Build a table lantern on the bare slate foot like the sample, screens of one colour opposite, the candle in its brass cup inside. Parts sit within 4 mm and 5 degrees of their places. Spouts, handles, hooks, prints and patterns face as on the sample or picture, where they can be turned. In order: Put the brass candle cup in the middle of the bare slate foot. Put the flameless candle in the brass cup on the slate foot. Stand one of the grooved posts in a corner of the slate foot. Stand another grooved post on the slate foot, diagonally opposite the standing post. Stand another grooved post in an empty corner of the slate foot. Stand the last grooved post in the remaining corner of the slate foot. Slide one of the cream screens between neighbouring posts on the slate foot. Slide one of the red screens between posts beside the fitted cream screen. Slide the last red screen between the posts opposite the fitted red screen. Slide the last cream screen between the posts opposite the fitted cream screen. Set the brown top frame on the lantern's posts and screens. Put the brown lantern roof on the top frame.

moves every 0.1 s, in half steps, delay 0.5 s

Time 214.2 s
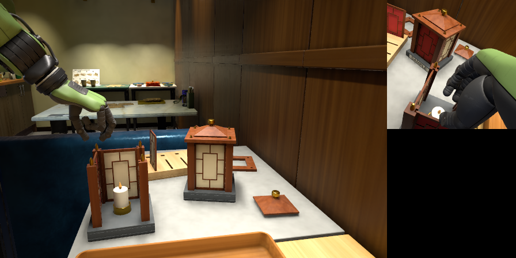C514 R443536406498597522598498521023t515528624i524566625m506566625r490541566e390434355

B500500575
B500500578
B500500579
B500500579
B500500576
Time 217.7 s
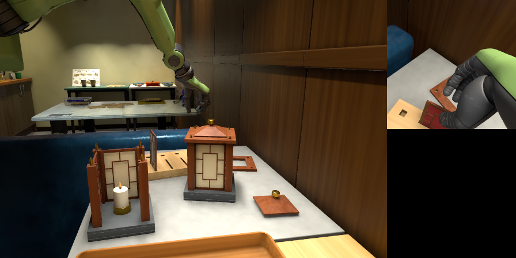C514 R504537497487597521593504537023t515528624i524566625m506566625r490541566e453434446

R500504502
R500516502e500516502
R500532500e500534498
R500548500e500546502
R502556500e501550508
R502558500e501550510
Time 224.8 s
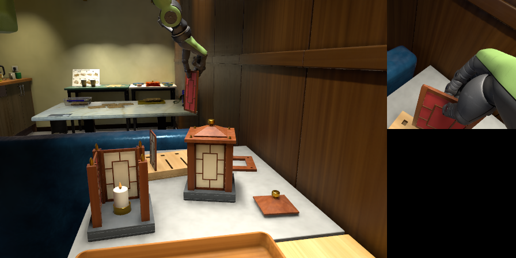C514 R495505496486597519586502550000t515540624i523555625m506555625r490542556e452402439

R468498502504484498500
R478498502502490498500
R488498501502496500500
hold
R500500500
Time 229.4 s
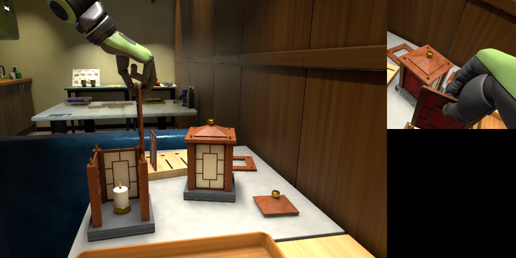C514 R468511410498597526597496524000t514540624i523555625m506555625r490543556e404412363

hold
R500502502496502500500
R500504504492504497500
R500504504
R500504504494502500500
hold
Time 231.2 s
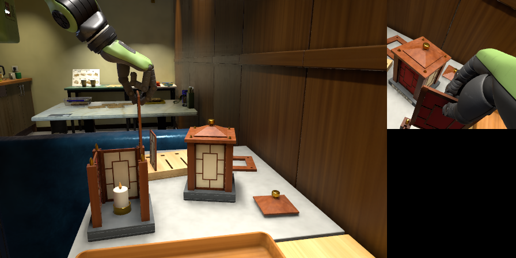C514 R468516410499598521598497519000t514540624i523555625m507555625r490543556e407414366

R500506500e498508500
R500518502e498520500
R500532502e500534500
R502546500e504540504
R502556500e508544507
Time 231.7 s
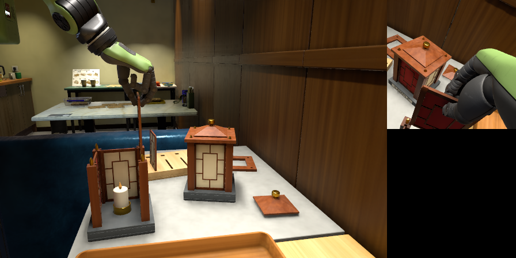C514 R468516410499598521598497519000t514540624i523555625m506555625r490543556e407414366

R502556502e506544504
R502550502e502544502
R502548502e500544500
R502548502e502544500
R502550502e500544500
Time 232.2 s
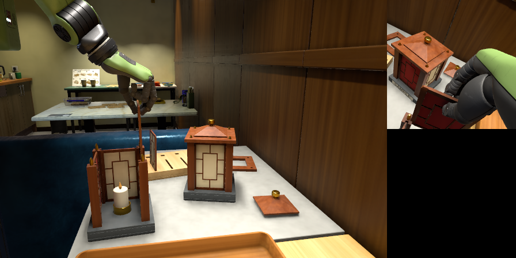C514 R468524410499598520598497519000t515540624i523554625m506555625r490543556e408423366

R502548502e500544500
R502542502e496546496
R502528502e492538493
R500512502e496520496
Re498504498
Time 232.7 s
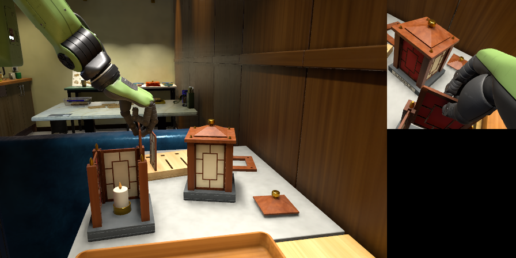C514 R468537410498598520598498519000t515540624i523554625m506555625r490543556e408435367

hold
hold
R500500500
R500502500
R500510500e498512498
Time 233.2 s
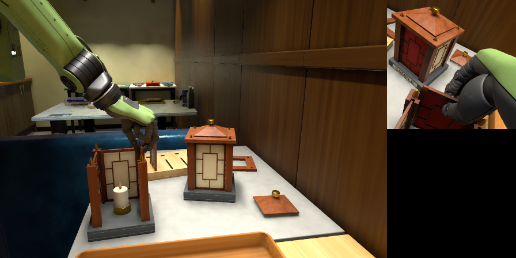C514 R468544410499598521598497519000t515540624i523554625m506555625r490543556e407442366

R500526500e498530498
R500540500e500540500
R502540500e500542500
R502530502e500532500
R500514502e500516500
Re500504500
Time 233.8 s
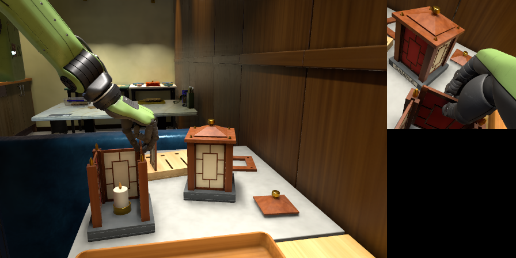C514 R468546410499598521598497519000t515540624i523554625m506555625r490543556e407445366

hold
hold
R500500500
Rt501511496i499495498m500494497
Rt500504499i500498499m500498499
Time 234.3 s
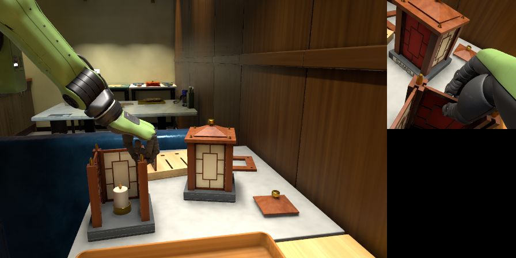C514 R468553410499598521598497519000t515540624i523554625m506555625r490543556e407451366

Rt500499500i500501500m500501500
Rt500498500i500502500m500502500
Rt500497500i500503500m500503500
Rt500496500i500504500m500504500
Rt500491500i500508500m500508500r500498504
Rm500507500r500499505
Ri500505501r500499505
Rr500499505
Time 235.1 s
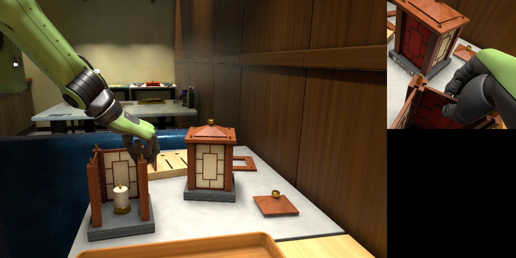C514 R468553410499598521598497519004t514537624i523556625m506557625r490543556e407451366

Rt501499500m500501500r500499505
Rr500499504
hold
hold
R500496500
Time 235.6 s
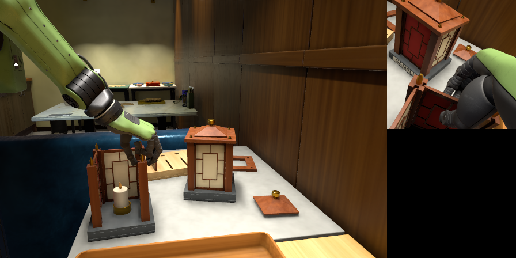C514 R468553410499598521598497519022t514529624i523565625m506565625r490542561e407451366

R500482500e498486498
R500466500e498468498
R498452500e496460496
R498444500e494456494
R498442500e492456493
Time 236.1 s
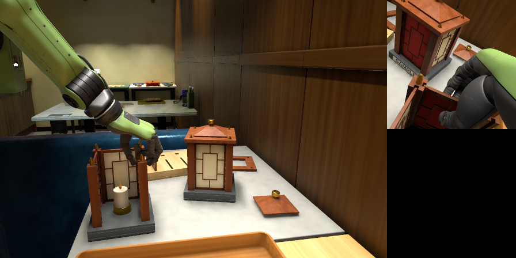C514 R468553410499598521598497519023t515528624i523565626m506566625r490540566e407451366

R498448500e496456498
R496460500e504456502
R496478498e506468504
R498492500
hold
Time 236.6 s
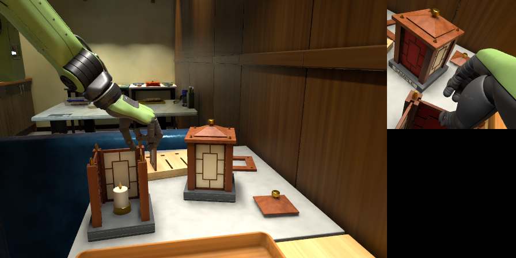C514 R469541410500598522598496519023t515528624i523565626m506566625r490540566e407440365

hold
hold
hold
B500500504
B500500517
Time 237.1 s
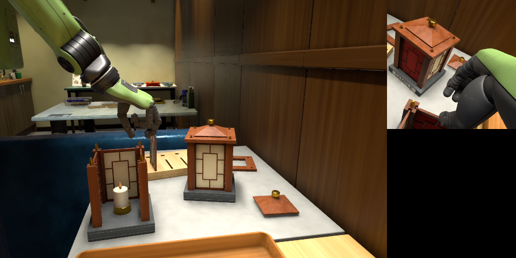C514 R468536410499598521598497519023t515528624i523565626m506566625r490540566e407434366

B500500534
B500500549
R502500504 B500500560
R502498504 B500500568
B500500572
B500500570
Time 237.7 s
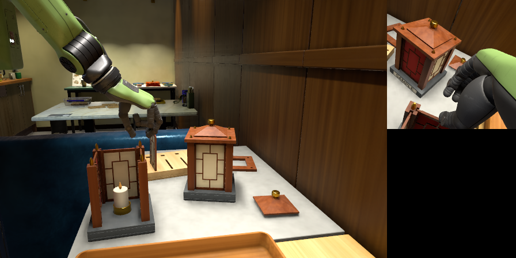C514 R469535414499598521598497522023t515528624i523565626m506566625r490540566e412434370

B500500563
R498500500 B500500554
B500500541
B500500525
R500500498
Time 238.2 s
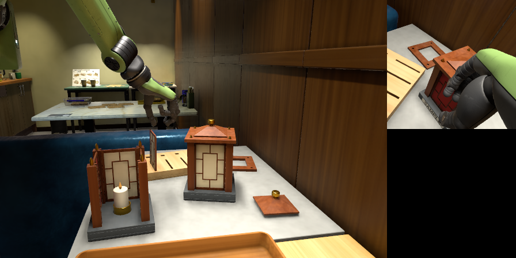C514 R478535449494598520590497544023t515528624i523565626m506566625r490540566e433433393

R500500496
hold
hold
hold
hold
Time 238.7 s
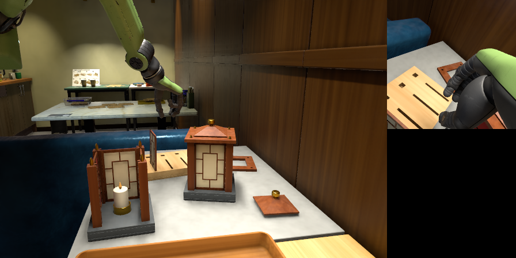C514 R479535473491598518582497558023t515528624i523565626m506566625r490540566e442433408

R492502505500504502500
R483504511500510504500
R475506518500514504500
R468506524500518506500
R462508525500520506500
